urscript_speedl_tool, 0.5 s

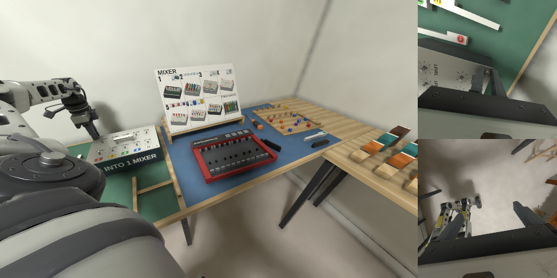R 474 209 -154, 0 100 0, 77 0 -64, 110. L -500 360 498, 0 100 0, -48 0 88, 17. Base. Head 40 37. Camera 457, 0 61 80, 100 0 0

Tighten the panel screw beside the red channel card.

speedl(in_tool([0.000, 0.000, 0.000, 0.00, 0.00, 0.00]), a=5) # right
rq_move(0) # right
speedl(in_tool([0.000, 0.001, 0.000, 0.00, 0.00, -0.46]), a=5) # left
rq_move(255) # left
set_base([0.000, 0.000, 0.000])
set_head([0.00, 0.00])
